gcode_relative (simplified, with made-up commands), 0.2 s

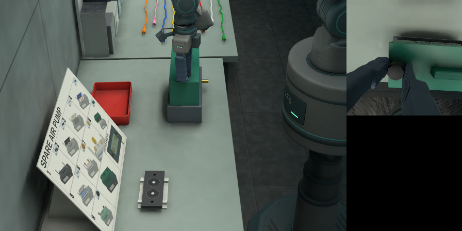R 504 -79 178, 0 0 -100, -54 -84 0, 29. Camera 965 1348 1146, -22 -77 -60, -95 30 -2

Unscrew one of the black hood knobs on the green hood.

G91 G1 X1.4 Y0.2 Z-0.8 A0.2 B-0.2 C4.8 S0.9
